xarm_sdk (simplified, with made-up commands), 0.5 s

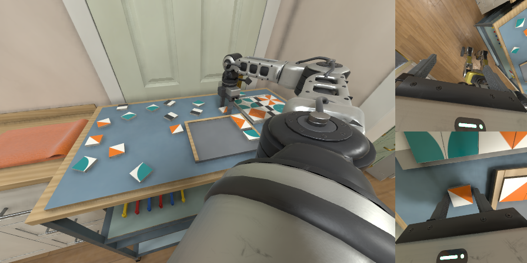R 313 -608 26, 0 0 -100, -85 53 0, 57. L 344 299 418, 0 0 -100, 0 -100 0, 110. Base. Head -54 41. Camera 90 -68 368, 44 -61 -65, -81 -59 0
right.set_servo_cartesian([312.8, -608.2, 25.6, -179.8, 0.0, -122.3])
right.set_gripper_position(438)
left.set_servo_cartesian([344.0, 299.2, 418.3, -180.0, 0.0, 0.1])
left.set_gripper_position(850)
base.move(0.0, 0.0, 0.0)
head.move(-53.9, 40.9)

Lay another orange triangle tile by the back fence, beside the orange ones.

right.set_servo_cartesian([312.8, -608.1, 37.6, -179.9, 0.0, -122.3])
right.set_gripper_position(288)
left.set_servo_cartesian([344.3, 299.2, 418.6, -180.0, -0.1, 0.1])
base.move(-0.1, 0.0, 0.0)
